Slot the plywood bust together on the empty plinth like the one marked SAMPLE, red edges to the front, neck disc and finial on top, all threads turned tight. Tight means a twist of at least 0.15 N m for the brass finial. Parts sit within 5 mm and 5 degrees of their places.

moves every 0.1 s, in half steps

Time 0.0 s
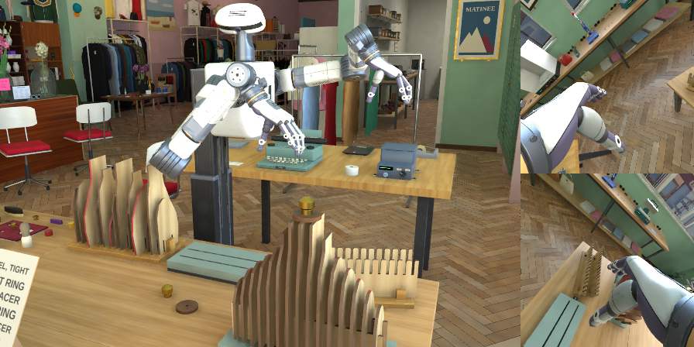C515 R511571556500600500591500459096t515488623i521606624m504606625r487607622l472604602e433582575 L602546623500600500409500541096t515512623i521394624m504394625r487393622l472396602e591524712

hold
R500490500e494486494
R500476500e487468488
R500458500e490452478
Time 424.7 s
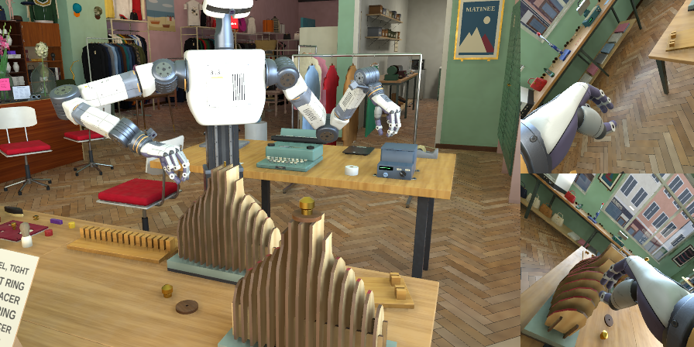C515 R438595581539591483584458467011t515534624i524560625m506560625r490540566l479539559e335547644 L612580662500600500436500577023t515472624i523434626m506434625r490460566l478461560e571587734

R504394488510500521500
R502394487508502520500
R499392488509502518500e512480468
R498392490509500518500
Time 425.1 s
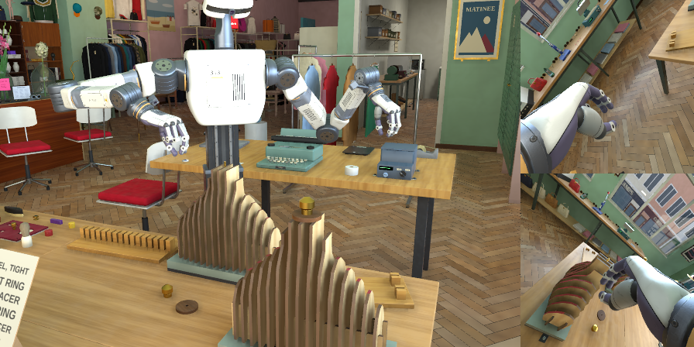C515 R438574578526596489589472464012t515534624i524560625m506561625r490540566l479539559e336541639 L612580662500600500436500577023t515472624i523434626m506434625r490460566l478461560e571587734

R500394491509500518500
R502394492509500518500
R502392496509500518500
R504394502507498517500
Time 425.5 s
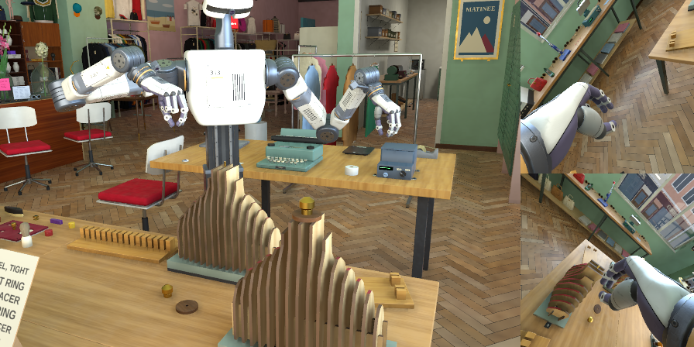C515 R437552578514599494592485463012t515533624i524560625m506561625r490540566l479539559e342539629 L612580662500600500436500577023t515472624i523434626m506434625r490460566l478461560e571587734

R506394505507500517500
R509400509508500515500e548460437
R510408512506500514500
R510424512504500513500
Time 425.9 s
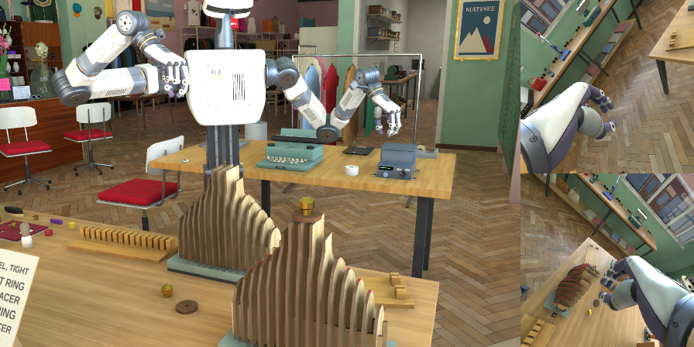C515 R439532580504600498593496462012t515533624i524560625m506561625r490540566l479539559e351532616 L612580662500600500436500577023t515472624i523434626m506434625r490460566l478461560e571587734

R506444510504500509500
R504466506504500506500
R501484503
hold
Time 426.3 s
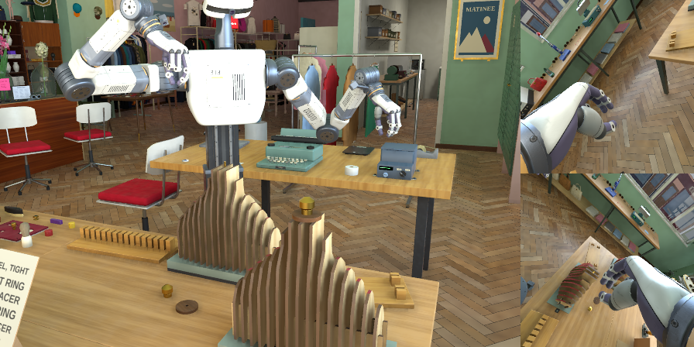C515 R439526581500600500593500462012t515533624i524560625m506561625r490540566l479539559e356527611 L612580662500600500436500577023t515472624i523434626m506434625r490460566l478461560e571587734

hold
hold
R502504501 L500504500
R500514500e499512502 L500512500e500512500
R500526500e499526502 L500526500e500526500
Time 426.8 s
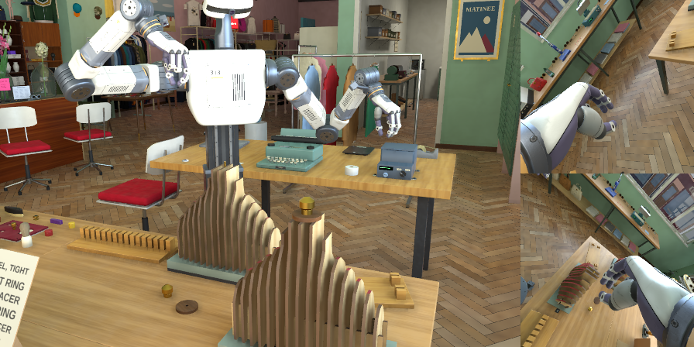C515 R439527581500600500593500462012t515533624i524560625m506561625r490540566l479539559e356528611 L612581662500600500436500577023t515472624i523434626m506434625r490460566l478461560e571588734

R500540500e499538502 L500540500e500540500
R500550500e497546501 L500552500e495548502
R500556500e496552503 L500556500e495550502
R500552500e499550502 L500552500e495548502
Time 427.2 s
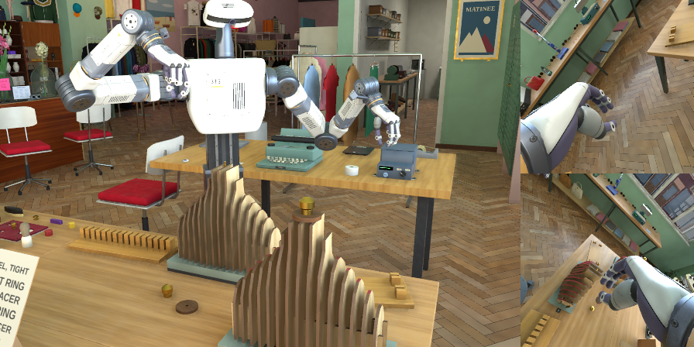C515 R439537581500600500593500462012t515533624i524560625m506561625r490540566l479539559e355537612 L612590662500600500436500577023t515472624i523434626m506434625r490460566l478461560e570597735

R500544500e500544500 L500544500e500544500
R500544500e500544500 L500544500e500544500
R500544500e500544500 L500544500e500544500
R500544500e500544500 L500544500e500544500
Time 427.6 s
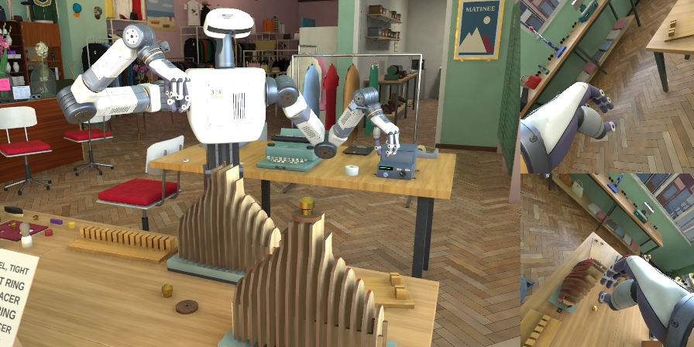C515 R439546581500600500593500462012t515533624i524560625m506561625r490540566l479539559e355546612 L612600662500600500436500577023t515472624i523434626m506434625r490460566l478461560e570606735

R500544500e500544500 L500544500e500544500
R500542500e500544500 L500542500e503544499
R500544500e500544500 L500544500e501546498
R500544500e500544500 L500542500e503544499
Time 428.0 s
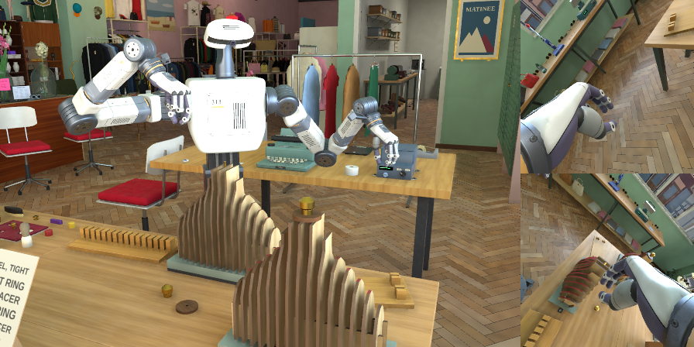C515 R439555581500600500593500462012t515533624i524560625m506561625r490540566l479539559e355555612 L612608662500600500436500577023t515472624i523434626m506434625r490460566l478461560e570615735

R500540500e503544499 L500540500e505542498
R500530500e504536496 L500528500e510536498
L500516500e506522496
hold
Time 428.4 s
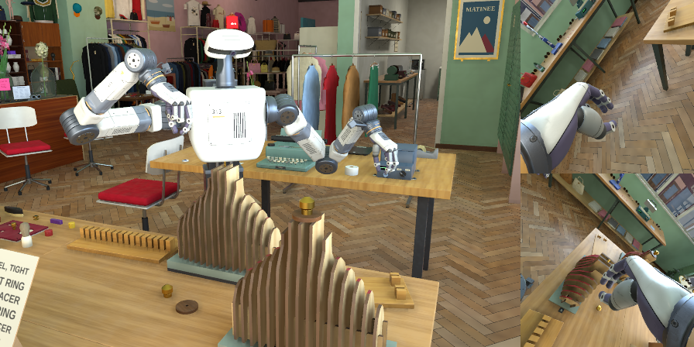C515 R439561581500600500593500462012t515533624i524560625m506561625r490540566l479539559e356562611 L612615662500600500436500577023t515472624i523434626m506434625r490460566l478461560e571622734

R500500500 L500500500
hold
hold
hold
E494499
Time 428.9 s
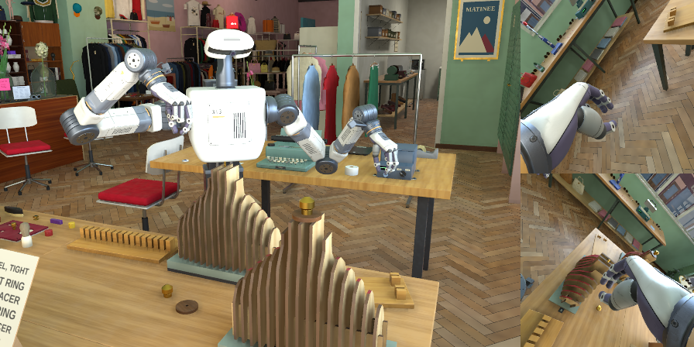C515 R439561581500600500593500462012t515533624i524560625m506561625r490540566l479539559e356562611 L612614662500600500436500577023t515472624i523434626m506434625r490460566l478461560e571622734

E473492
E442483
E414475
E404472
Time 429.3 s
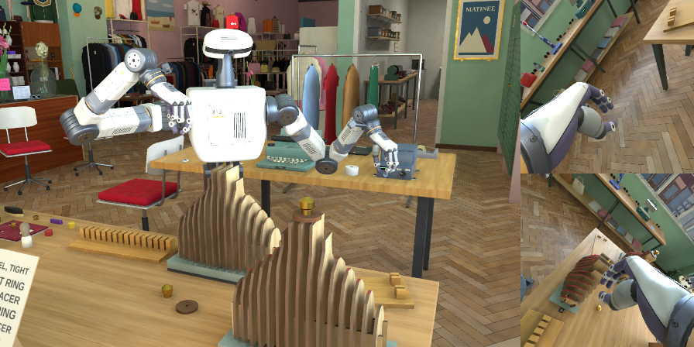C515 R439561581500600500593500462012t515533624i524560625m506561625r490540566l479539559e356562611 L612614662500600500436500577023t515472624i523434626m506434625r490460566l478461560e571622734

E417475
hold
hold
hold
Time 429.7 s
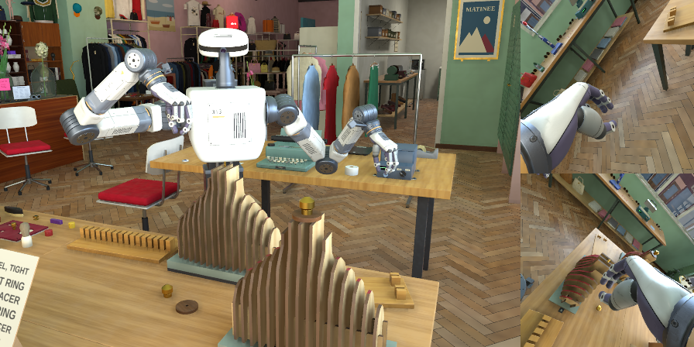C515 R439561581500600500593500462012t515533624i524560625m506561625r490540566l479539559e356562611 L612614662500600500436500577023t515472624i523434626m506434625r490460566l478461560e571622734

hold
hold
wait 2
R500510494t500491500i500509500m500509500
R502520484500502500500t500479500i500521500m500521500
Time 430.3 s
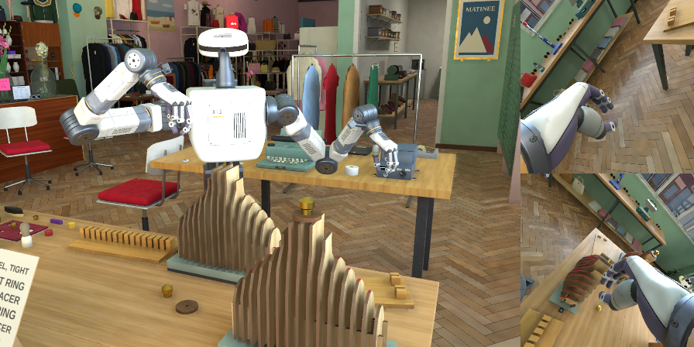C515 R439561581500600500593500462015t515532624i524562625m506562625r490540566l479539559e356562611 L612615662500600500436500577023t515472624i523434626m506434625r490460566l478461560e571622734

R504540470500504500500t500472500i500528500m500527500
R506556456500506500500m500520500
R508574444500508500500
R510582436500508500500
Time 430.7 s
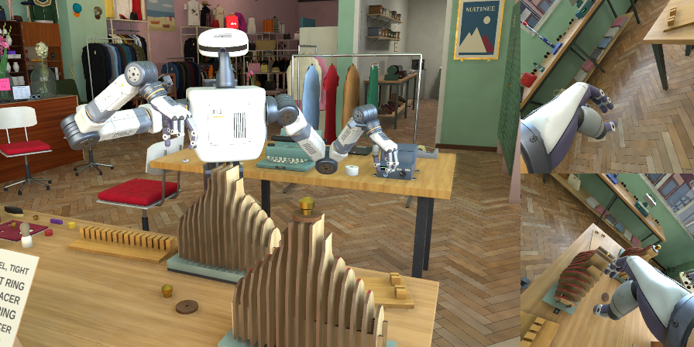C515 R440572573500600501591500459069t515505624i524589625m507589625r490540566l479539559e356567611 L612614662500600500436500577023t515472624i523434626m506434625r490460566l478461560e571622734

R512588434500508500500
R512590434498510500500
R510592434498512500500
R510590434498512500500
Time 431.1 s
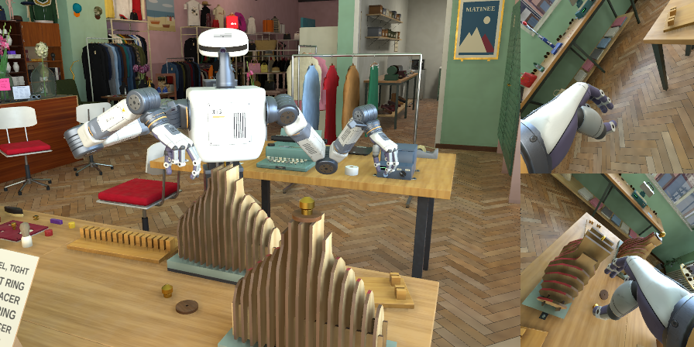C515 R443590559500600501588501453071t515504624i524590625m507589625r490540566l479539559e359575610 L612615662500600500436500577023t515472624i523434626m506434625r490460566l478461560e571622734

R510590434500510500500e518530492
R510590436498510500500
R512586434498510500500
R512584434498510500500
